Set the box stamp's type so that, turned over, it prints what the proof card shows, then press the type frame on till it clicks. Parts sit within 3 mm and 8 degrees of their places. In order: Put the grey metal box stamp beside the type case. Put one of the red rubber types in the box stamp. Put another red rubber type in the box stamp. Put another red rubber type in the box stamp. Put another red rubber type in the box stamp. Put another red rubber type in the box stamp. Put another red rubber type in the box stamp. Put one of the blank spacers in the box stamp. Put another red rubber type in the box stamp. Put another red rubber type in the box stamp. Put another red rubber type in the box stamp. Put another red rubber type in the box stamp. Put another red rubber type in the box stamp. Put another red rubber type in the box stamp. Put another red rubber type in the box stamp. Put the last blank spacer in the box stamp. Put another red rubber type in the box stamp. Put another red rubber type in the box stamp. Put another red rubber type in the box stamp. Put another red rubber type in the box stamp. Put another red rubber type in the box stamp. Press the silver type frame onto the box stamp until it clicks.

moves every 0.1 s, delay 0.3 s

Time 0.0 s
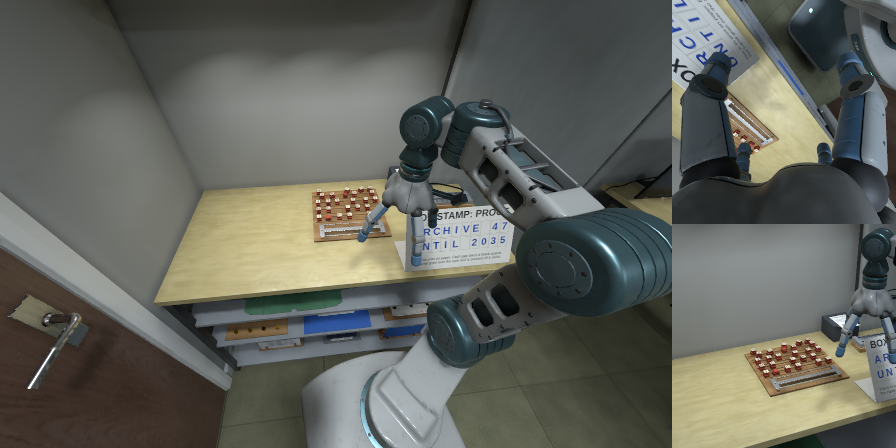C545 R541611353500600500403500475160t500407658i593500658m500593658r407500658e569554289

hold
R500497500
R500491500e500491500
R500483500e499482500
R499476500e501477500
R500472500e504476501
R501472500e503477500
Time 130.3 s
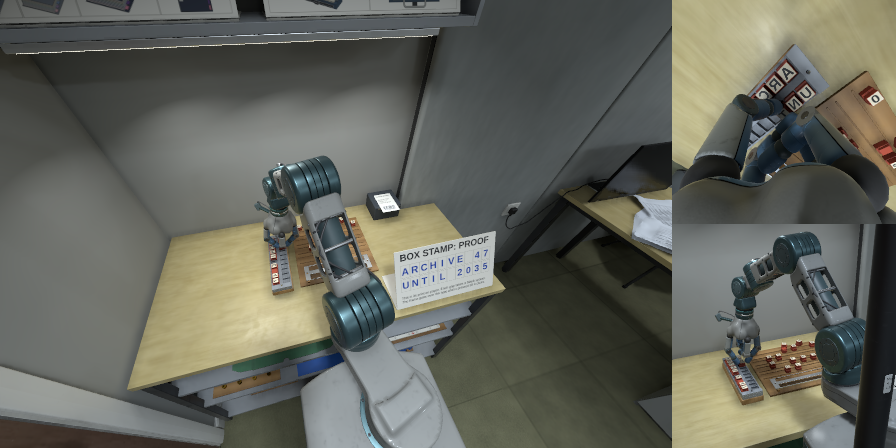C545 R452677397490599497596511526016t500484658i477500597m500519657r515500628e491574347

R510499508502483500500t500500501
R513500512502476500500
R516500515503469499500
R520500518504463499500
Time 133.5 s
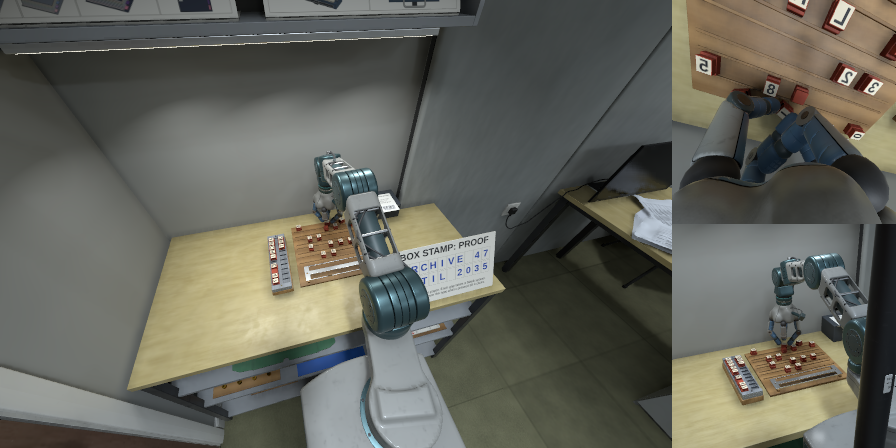C545 R493683435500600500402500519021t500480657i477500597m500520657r515500628e514594370

hold
Rt500505500m500496500
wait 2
Rm500497500
Rt500503499m500496499
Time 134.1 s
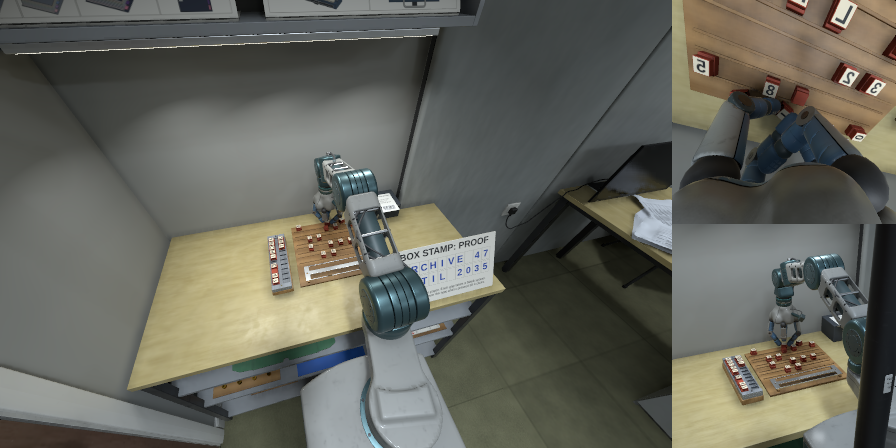C545 R493683435500600500402500519017t500482658i477500597m500518657r515500628e514594370

Rt500504499m500494499
Rt500505498m500493498
Rm500492497
Rt500506497m500492496
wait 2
R500496500
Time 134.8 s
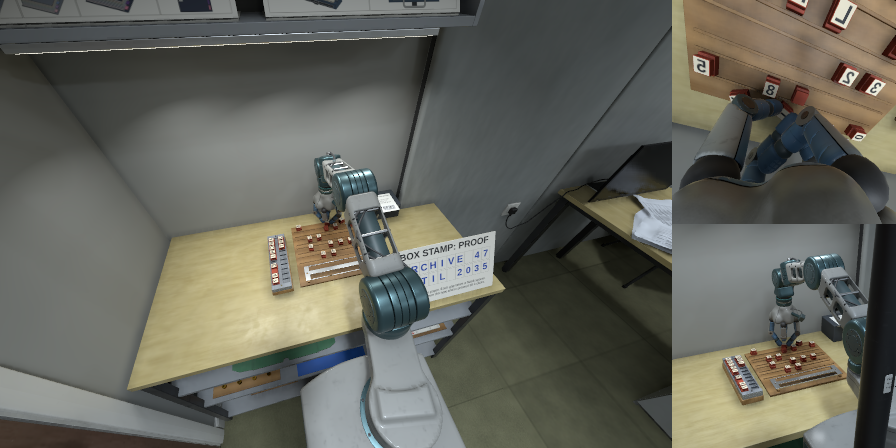C545 R493683435500600500402500519013t500484658i477500597m500516659r515500628e514594370

R500490500
R500482499
R498477497500499500500
R492477491499497500500
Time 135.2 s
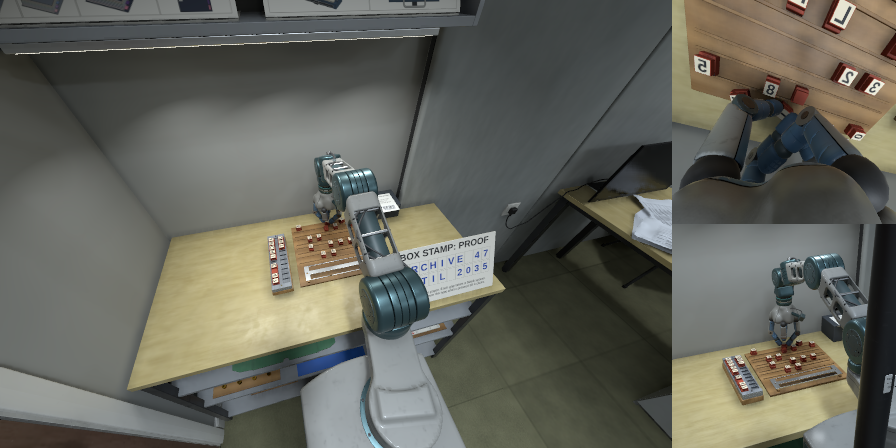C545 R493682435500600500402500519013t500484658i477500597m500517658r515500628e514594370

R484482484499495501500
R473489472499492502500e497480484
R464495462499489503500
R457499453499486504500
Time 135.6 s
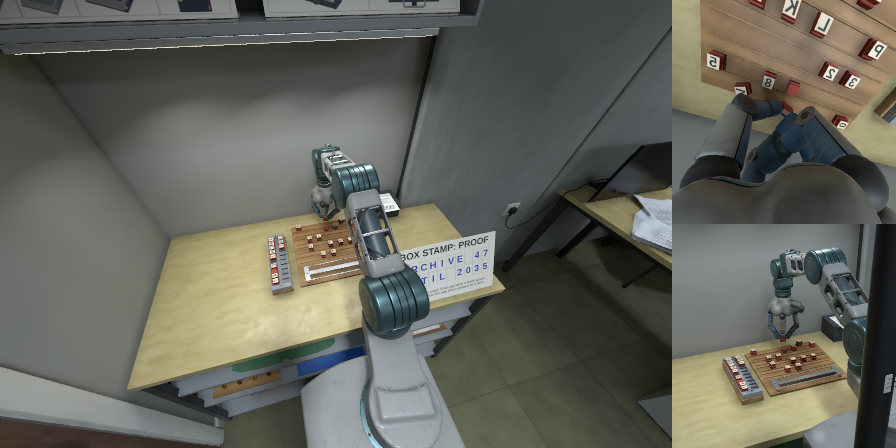C545 R491674433500600500401500516013t500484658i477500597m500517658r515500628e514589368

R451500448499484505500
R450500446500483505500
R453499449500484505500
R461500458499487504500
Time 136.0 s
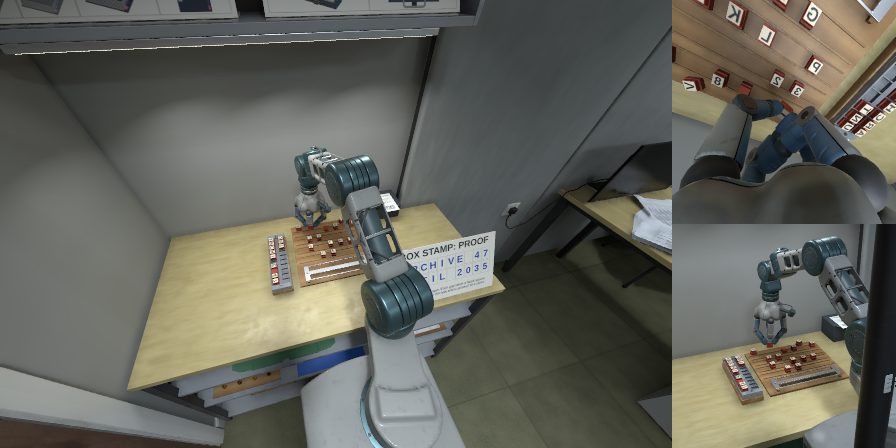C545 R475672416495600499400495499013t500484658i477500597m500517658r515500628e511580360

R469500468499490503500
R481502480500494502500
R490503489500497501500
R496503496
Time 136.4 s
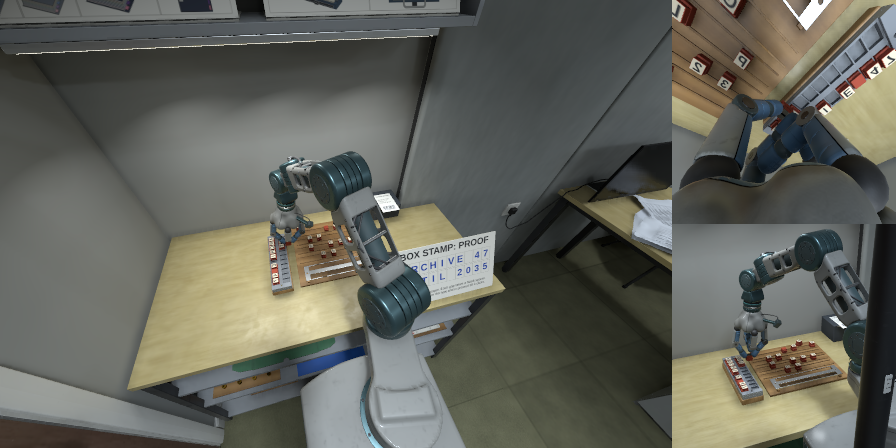C545 R457672396490599497403489478013t500484658i477500597m500517658r515500628e505573350

hold
hold
hold
R500505500499500502500
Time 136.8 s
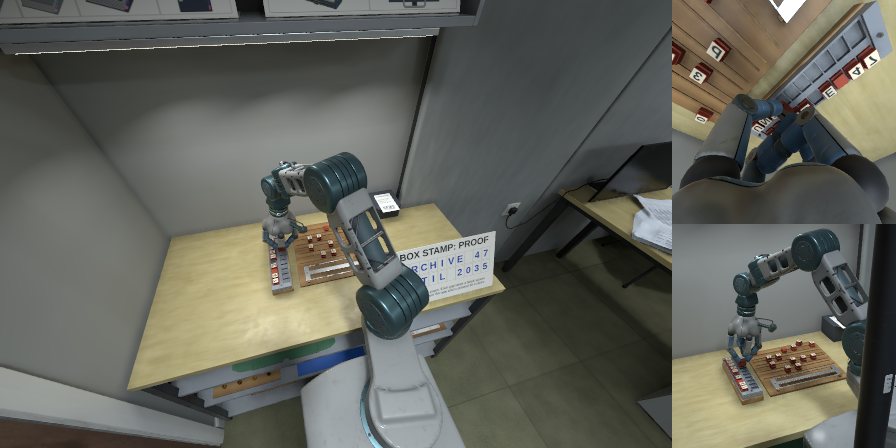C545 R452673392488599497404488474013t500484658i477500597m500517658r515500628e502572348

R501510500499500504500
R503511501
R503508501
R501505500
R500504500
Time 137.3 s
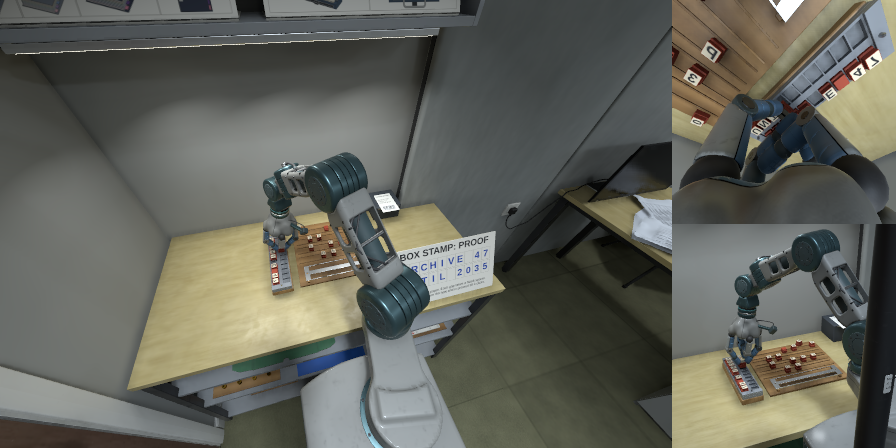C545 R452675392486599496404485474013t500484658i477500597m500517658r515500628e503573349

hold
hold
hold
Rt500489500m500504500
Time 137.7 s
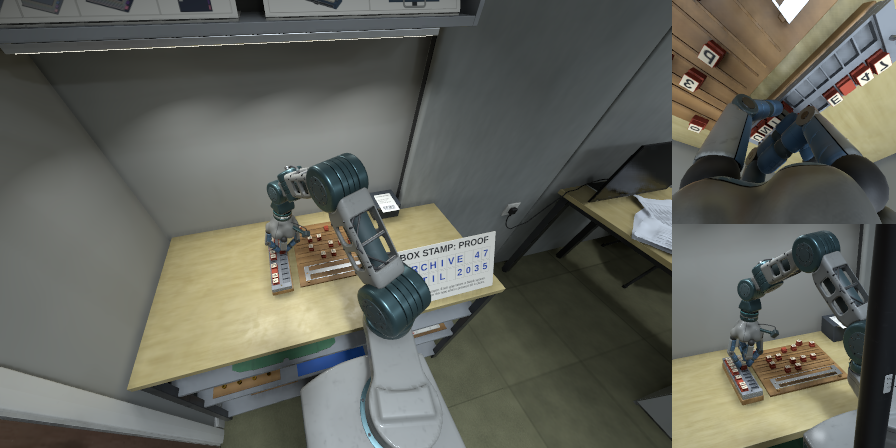C545 R453678392485599496405484474013t500484658i477500597m500517658r515500628e503574350

Rt500489498m500506500
Rt500490497m500507500
Rt500497500m500503500
Rt500502502m500499500
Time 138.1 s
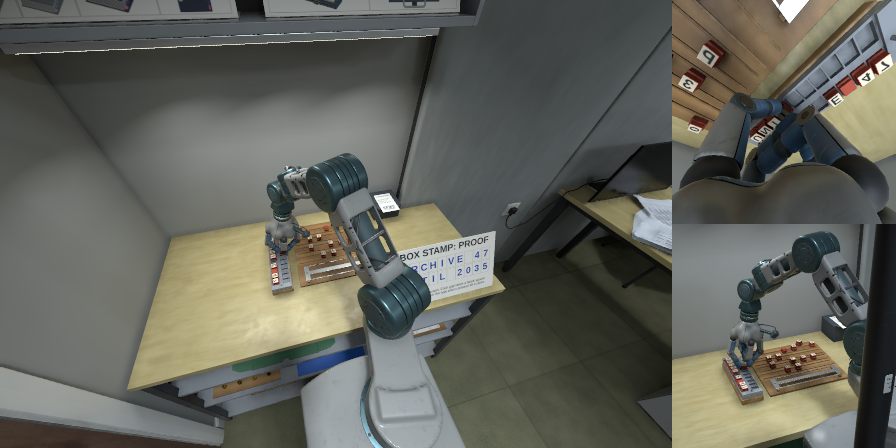C545 R453678392485599496405484474019t500480657i477500597m500517658r515500628e503574350

Rt500504502m500497500
Rm500498500
Rt500502500
hold
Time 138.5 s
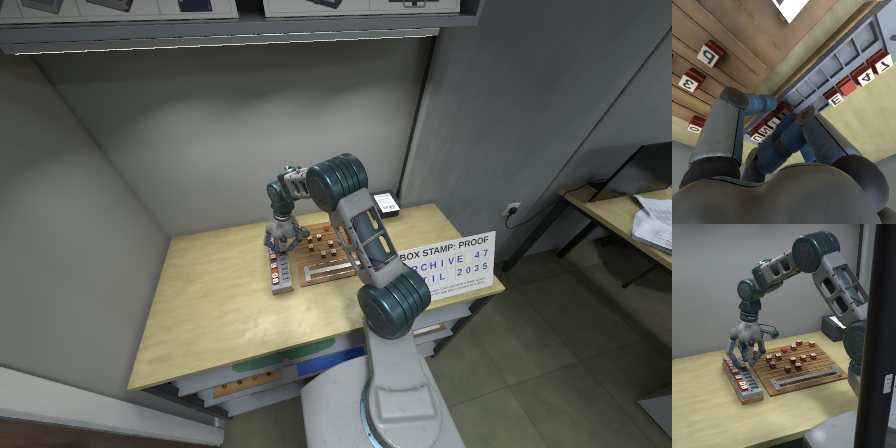C545 R453678392485599496405484474027t500475657i477500597m500521658r515500628e503574350

Rm500500499
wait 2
R500495500
R501491500
R503490501500502500500
R506492502499506499500
R515495504498515498500
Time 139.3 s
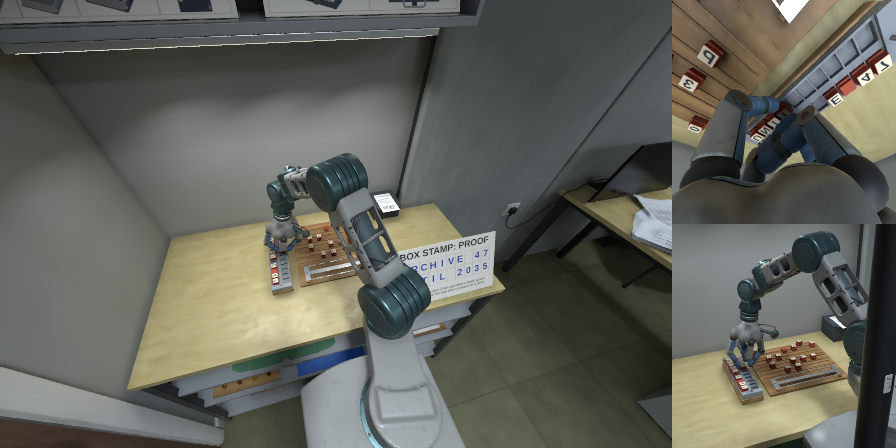C545 R453677392485599496405484474023t500478657i477500597m500520657r515500628e503574349

R525498507497525497500
R537500512496538495500
R546500515496547494500
R550500515496552494500
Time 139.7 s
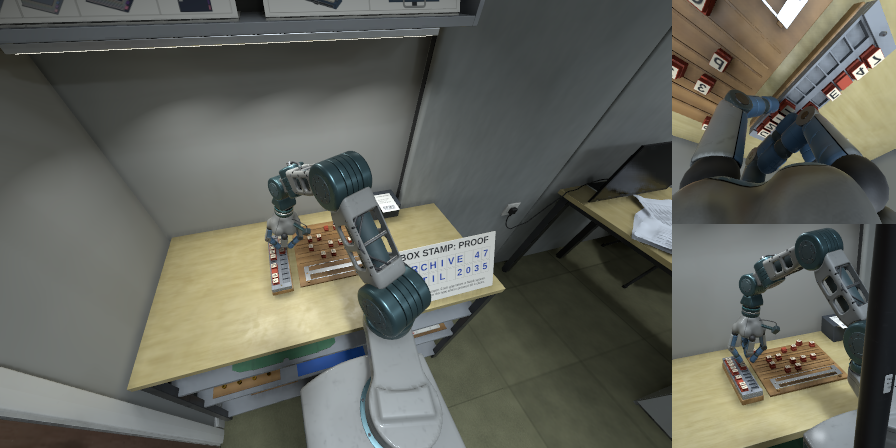C545 R456674393486599496402485485023t500478657i477500597m500520657r515500628e505572349

R552500515497553494500
R551500515498552494500
R546501514499548494500
R536503511500538495500
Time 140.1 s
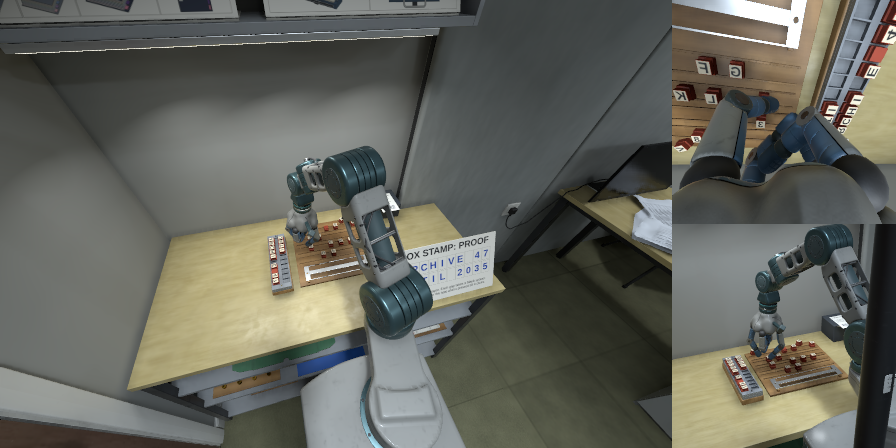C545 R474674399491600498412493547023t500478657i477500597m500520657r515500628e512569349

R526507508500527497500
R515510505500515498500
R506510502500506499500
R501506500
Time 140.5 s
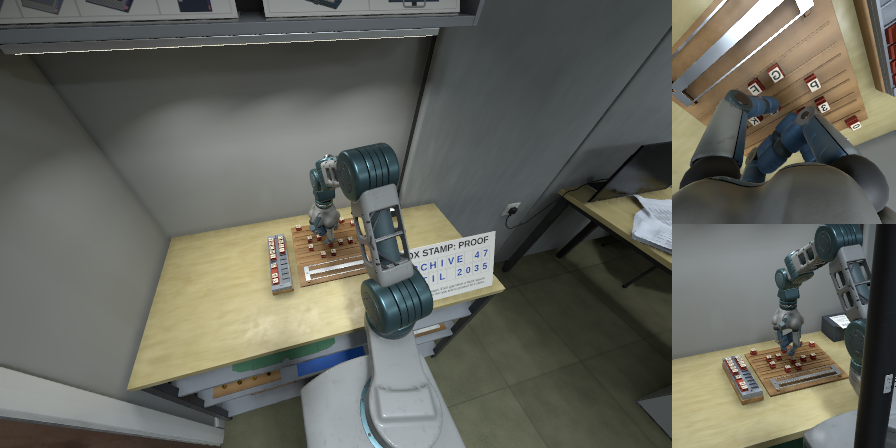C545 R493674404498600500461500592023t500478657i477500597m500520657r515500628e518568350

R500502500
hold
hold
hold
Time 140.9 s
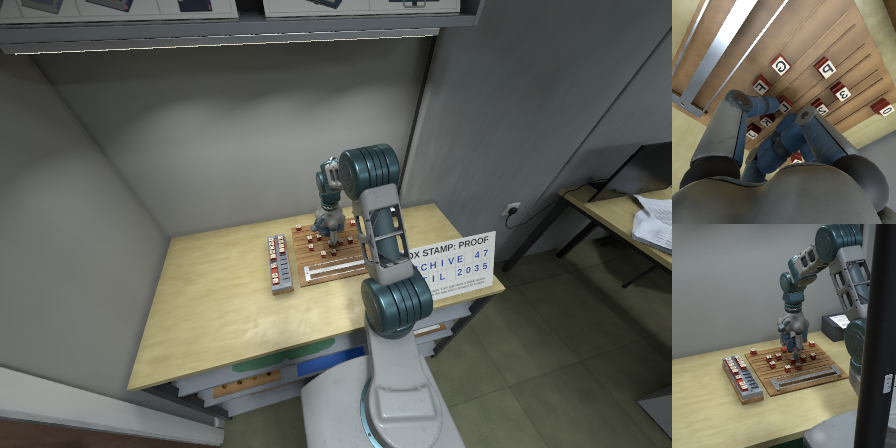C545 R497678406500600500475500597023t500478657i477500597m500520657r515500628e518569352

R500506500500501500500
R500512500
R500514500
R500511500
R500506500
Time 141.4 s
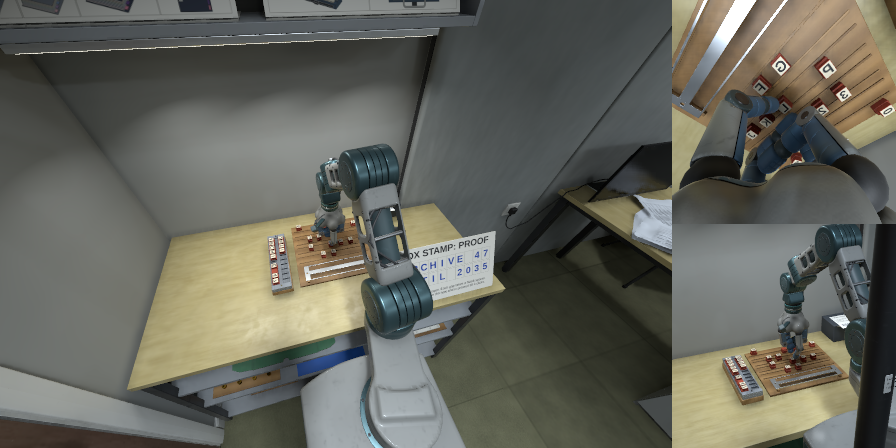C545 R497679406500600500475500597023t500478657i477500597m500520657r515500628e518570353

hold
hold
Rt500507500m500496500
hold
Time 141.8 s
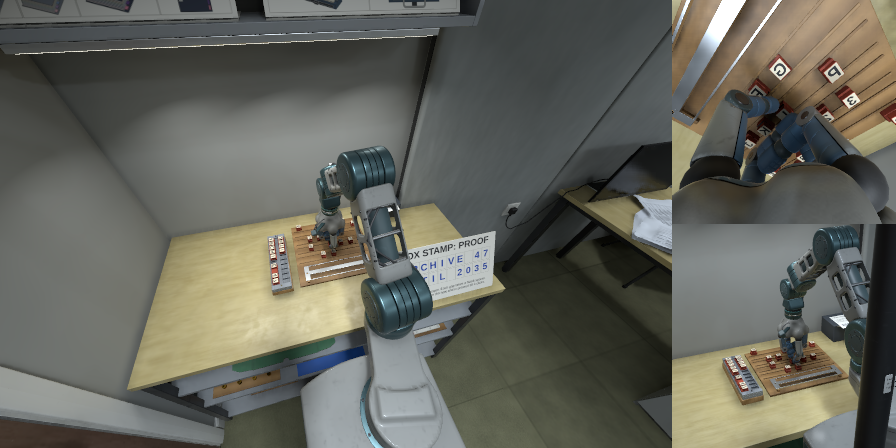C545 R497684406500600500475500597023t500478657i477500597m500520657r515500628e517572355

Rt500505500
hold
Rt500503499m500496500
Rt500504499m500495500
Rt500505498m500493499
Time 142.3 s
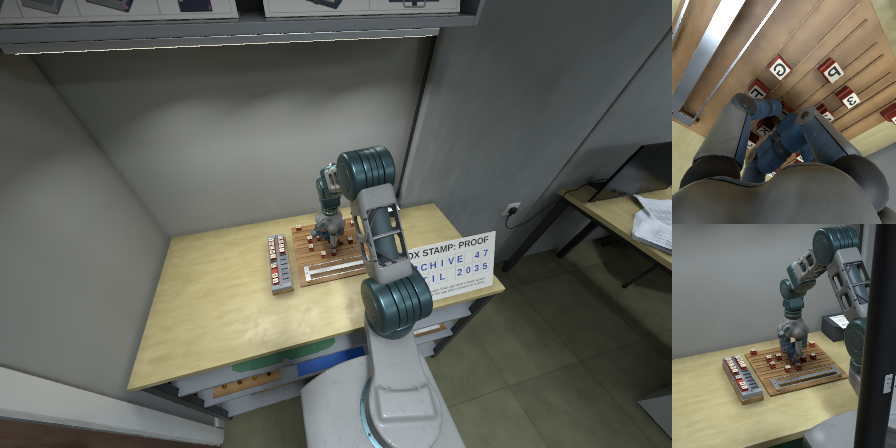C545 R497683406500600500475500597015t500483658i477500597m500517658r515500628e517572355

Rt500506498m500493498
Rt500506497m500492496
hold
hold
hold
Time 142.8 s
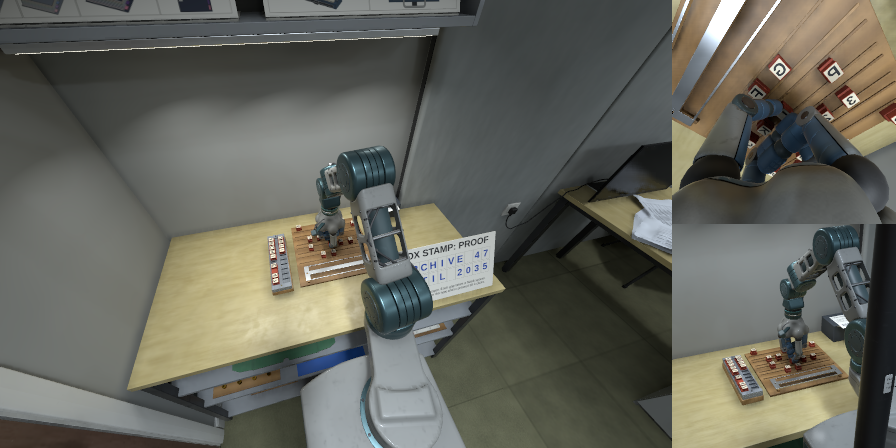C545 R497683406500600500475500597013t500484658i477500597m500516659r515500628e517572354

R500495500
R500489500
R499481500
R497477499500502500500
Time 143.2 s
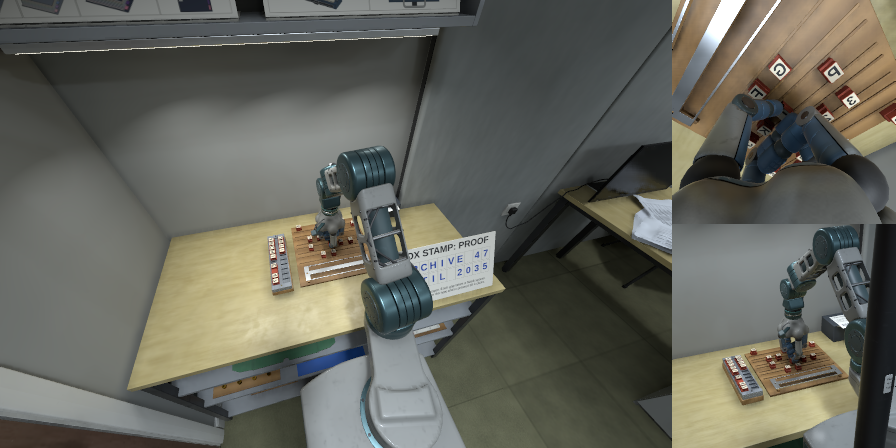C545 R497683406500600500475500597013t500484658i477500597m500516659r515500628e517572354

R490478496500510501500
R482483492499519501500
R470490487498531502500
R460497483498541503500
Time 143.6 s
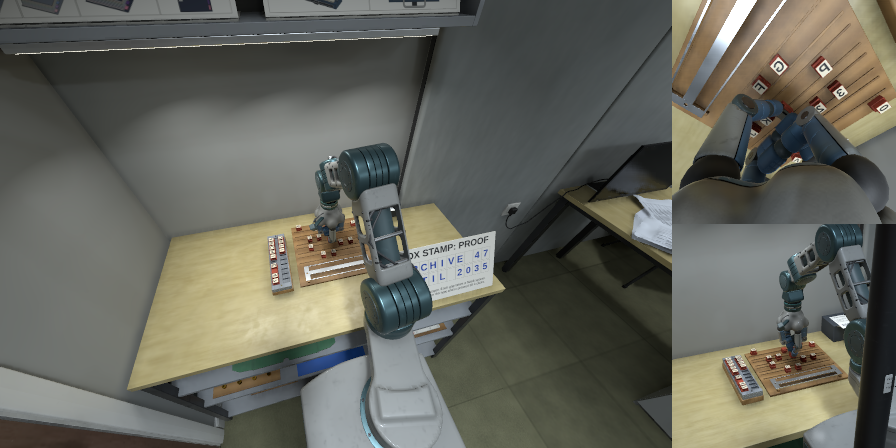C545 R496675406500600500478500598013t500484658i477500597m500517659r515500628e518569351

R453500480497548503500
R450500478496551503500e477499491
R450500478496552503500
R452500479495551503500
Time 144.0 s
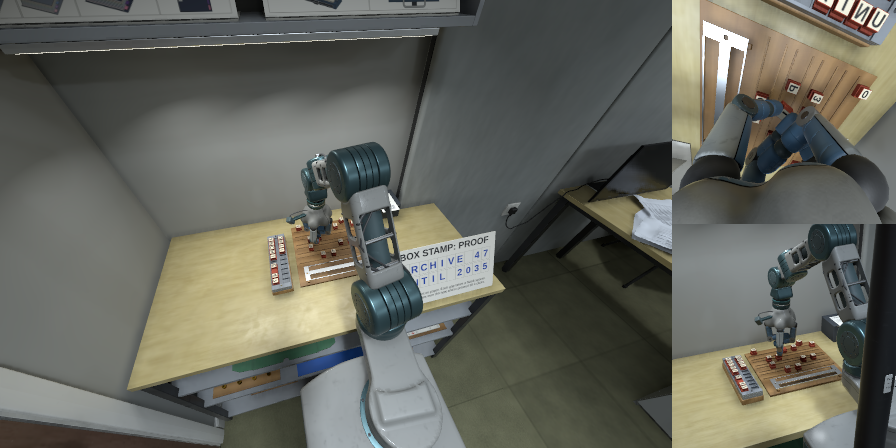C545 R482672400496600499527502596013t500484657i477500597m500517659r515500628e513566347

R458500482495544503500
R467500486496535502500
R479501491497523502500
R488503495498512501500
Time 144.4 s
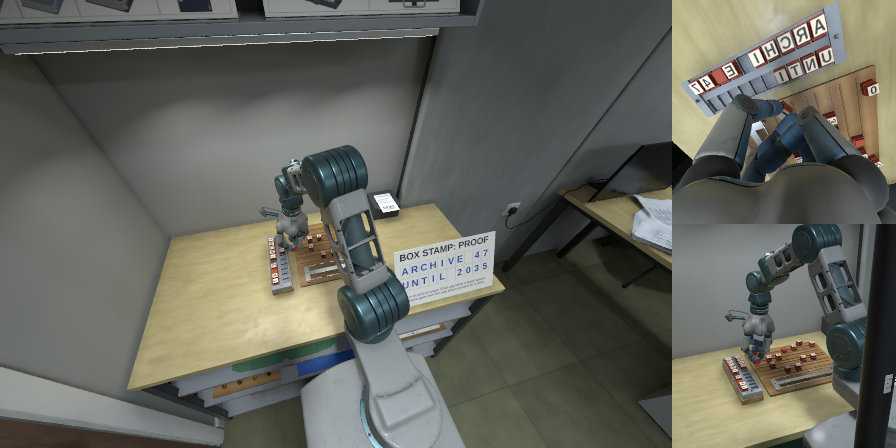C545 R462672390491600497584509553013t500484657i477500597m500517659r515500628e502566343

R496503498499505500500
R499501499500501500500
hold
hold
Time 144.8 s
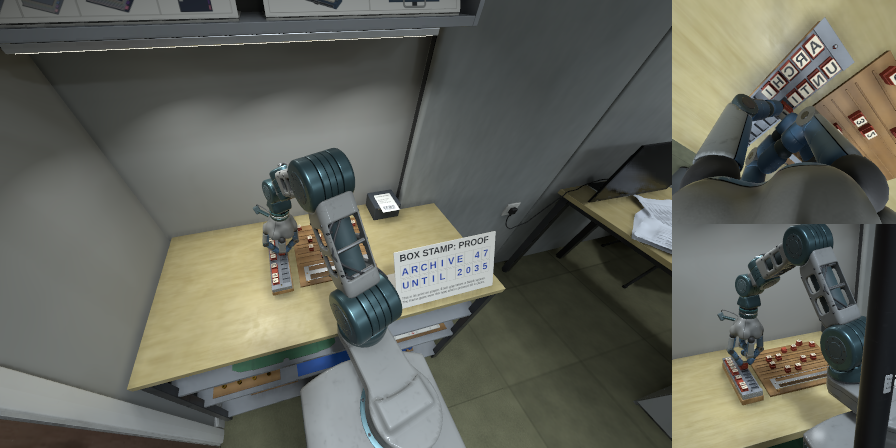C545 R453673387488599496596512526013t500484657i477500597m500517659r515500628e496567341

hold
R501505500501500499500
R502510501
R502511501500500499500
R503509501
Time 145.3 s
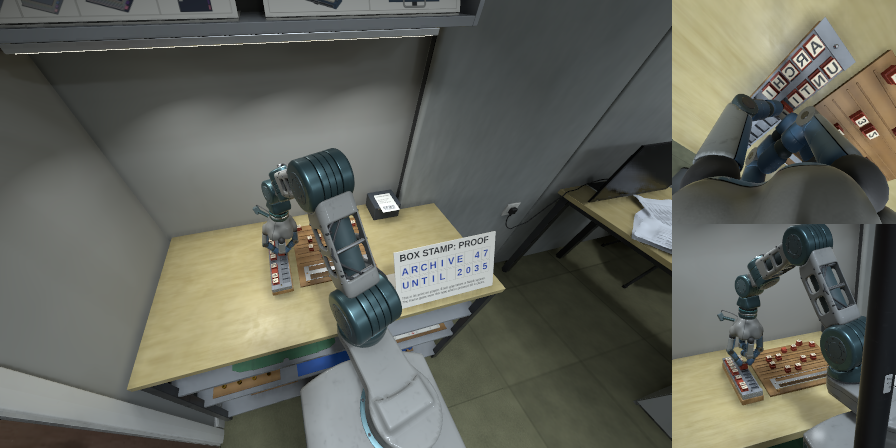C545 R453673387488599496596512526013t500484657i477500597m500517659r515500628e496567341

R502505501
R501504500
hold
hold
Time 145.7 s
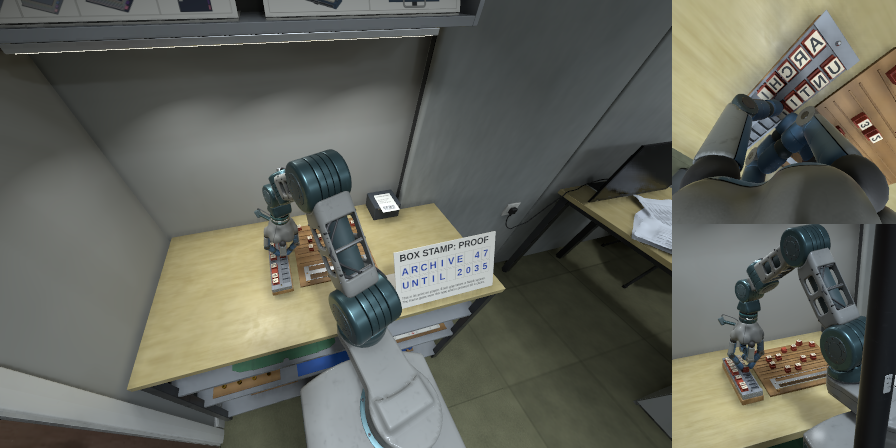C545 R454677387490599497596511526013t500484658i477500597m500516659r515500628e495568343

hold
Rt500492500m500508500
Rt500489499m500507499
Rt500488499m500507500
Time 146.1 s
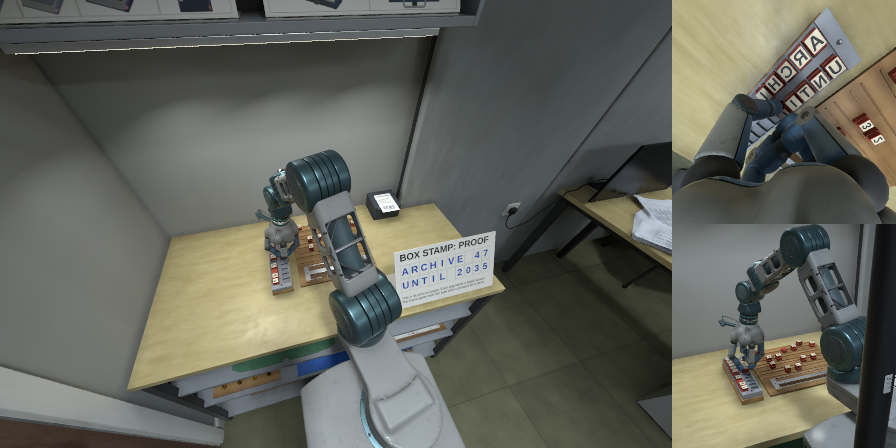C545 R454678387490599497596511526013t500484658i477500597m500516659r515500628e494568343

Rt500497500m500503500
Rt500503502m500499501
Rt500509502m500498500
Rt500510502
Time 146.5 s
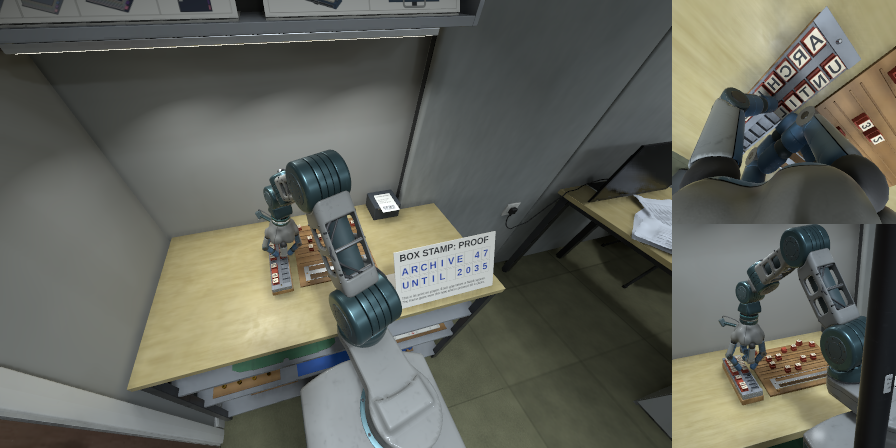C545 R455678387490599497596511526029t500475656i477500597m500523658r515500628e494568343

Rt500506500
Rt500500499
Rt500497497
Rt500493497
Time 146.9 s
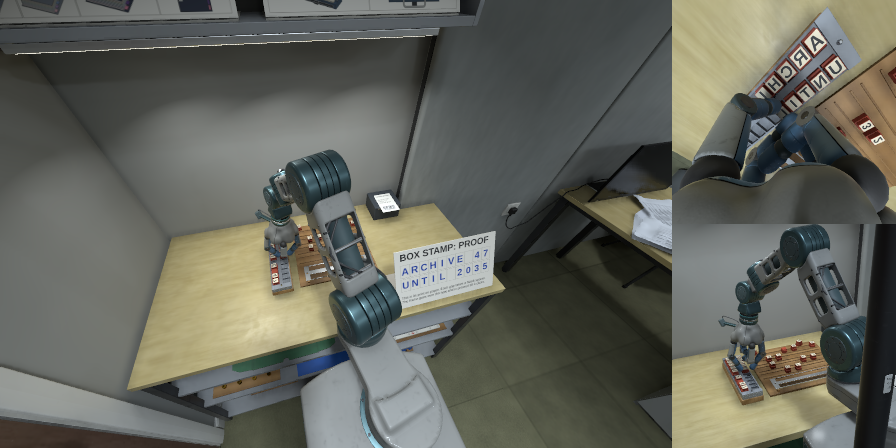C545 R454678387489599497596511526020t500483659i477500597m500522658r515500628e494568343

Rt500493497
Rt500498500
R500498500t500502501
R500493500t500504502m500500499
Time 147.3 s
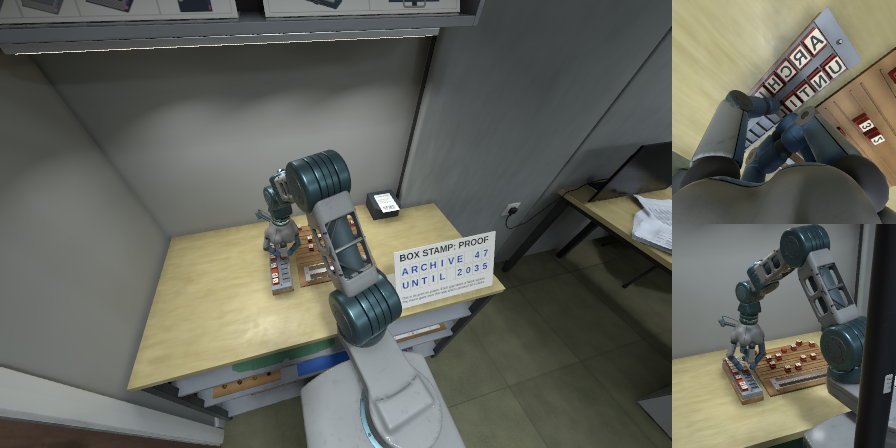C545 R455678387490599497596511526024t500478656i477500597m500522658r515500628e494568343

R501490501500499500500
R502490503501497500500
R508494509501490499500
R517497518502481499500
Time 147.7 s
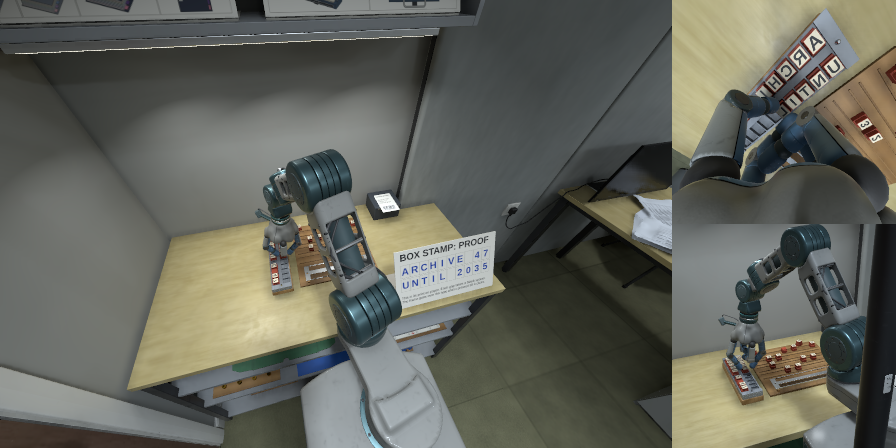C545 R455676387490599497596511526023t500479657i477500597m500521658r515500628e495568343

R527500529503469499500
R536500539504458498500
R542500545504451497500
R544500548504448497500
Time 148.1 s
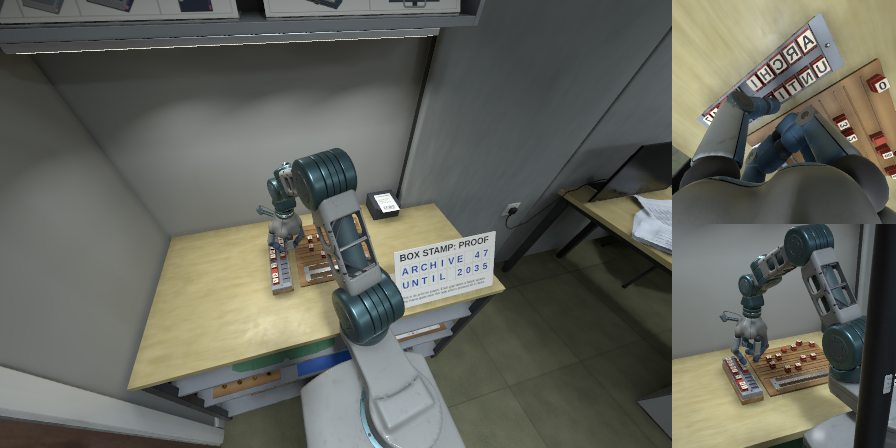C545 R460674393491600498589509545022t500480657i477500597m500522657r515500628e497568344

R544500547504448498500
R542500545503450498500
R536503539502457497500
R527508529501467497500
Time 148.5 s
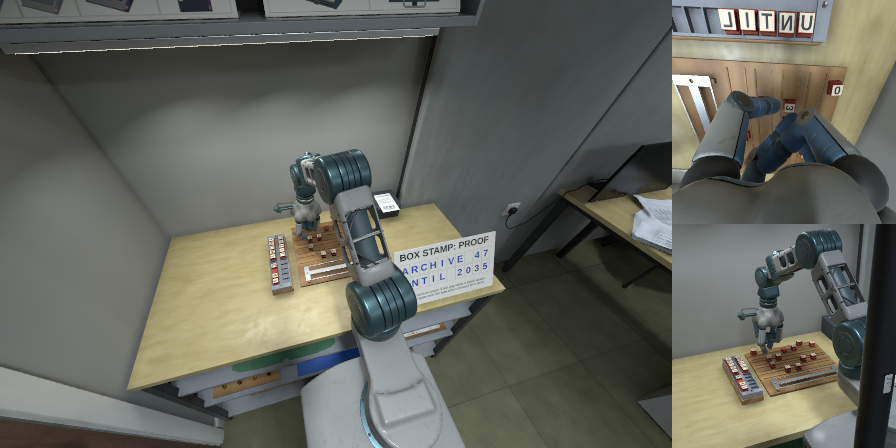C545 R477674412496600499538503593022t500480657i477500597m500522657r515500628e506573354

R516511518501479498500
R507512509501490499500
R502509503501497500500
R500505500501499500500
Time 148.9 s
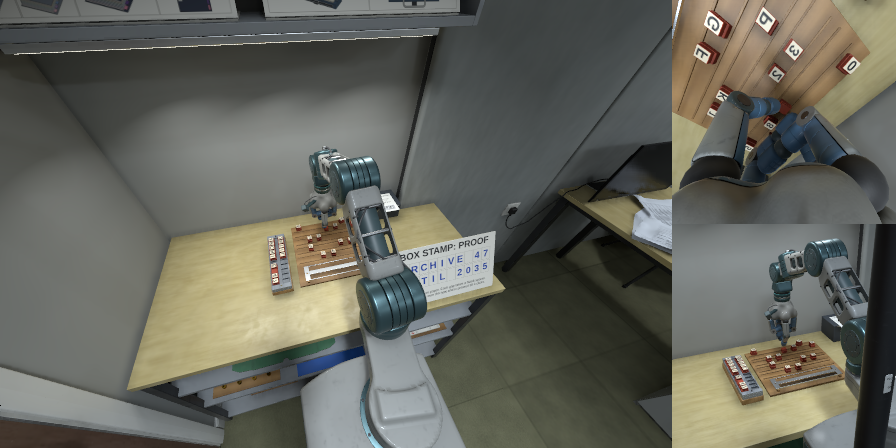C545 R491676426500600499482501598022t500480657i477500597m500522657r515500628e513582363

hold
hold
hold
R501506500
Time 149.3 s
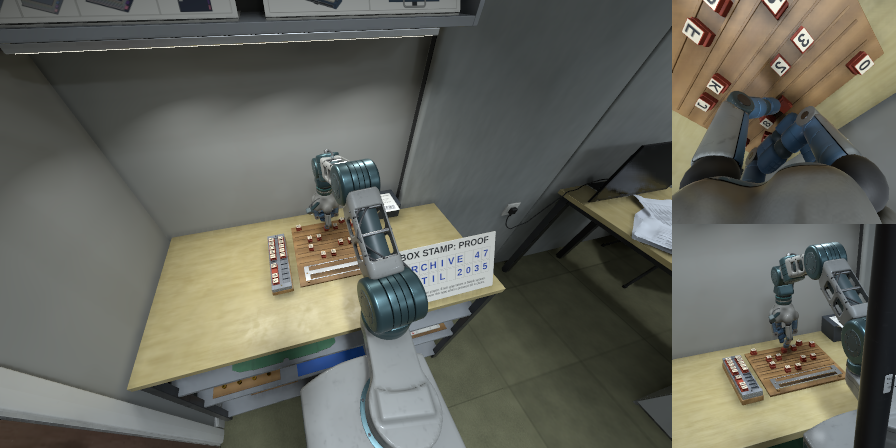C545 R492679428500600500476500597022t500480657i477500597m500522657r515500628e513585365

R501512500
R500513500
R500511500
R500506499
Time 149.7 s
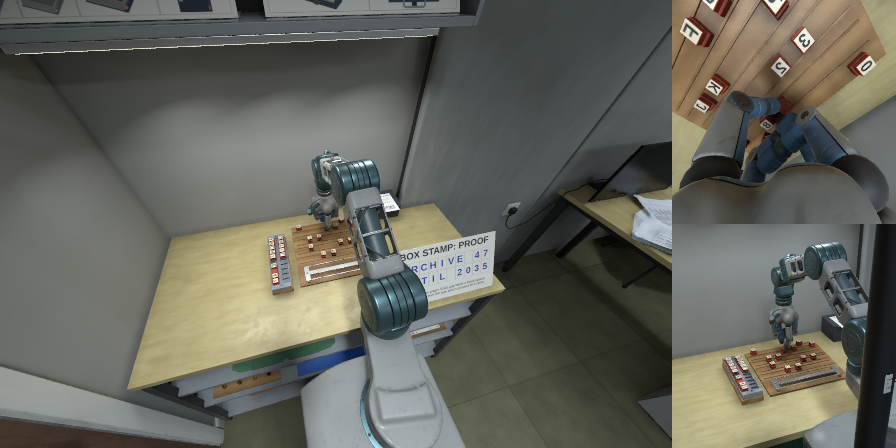C545 R492681428500600500477500597022t500480657i477500597m500522657r515500628e513585365

hold
hold
Rt500504500m500494500
hold
